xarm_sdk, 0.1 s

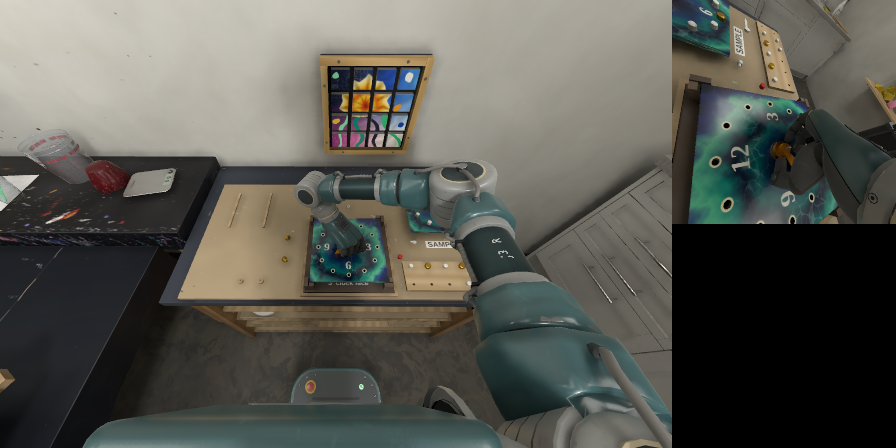R 470 -36 861, -1 1 -100, -59 -81 0, 14, tips 17 26 107, 18 68 107, 6 44 74, -10 41 66, -21 39 59. Base. Head 0 54. Camera 128 -2 1453, 59 0 -81, 0 -100 0
arm.set_servo_cartesian([470.4, -36.2, 860.9, -179.9, 0.5, -36.2])
arm.set_gripper_position(128)
arm.move_thumb(17.3, 26.2, 106.5)
arm.move_index(17.6, 67.8, 107.4)
arm.move_middle(6.4, 43.7, 73.9)
arm.move_ring(-9.9, 40.6, 66.0)
arm.move_little(-21.1, 39.2, 59.3)
base.move(0.0, 0.0, 0.0)
head.move(-0.1, 53.9)

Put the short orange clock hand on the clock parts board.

arm.set_servo_cartesian([471.3, -36.0, 863.6, -180.1, 0.5, -46.8])
arm.set_gripper_position(131)
arm.move_thumb(17.4, 26.1, 106.5)
arm.move_index(17.6, 67.9, 107.4)
arm.move_middle(6.4, 43.8, 73.6)
arm.move_ring(-9.9, 40.6, 66.1)
arm.move_little(-21.5, 39.3, 58.8)
base.move(0.0, 0.1, 0.0)
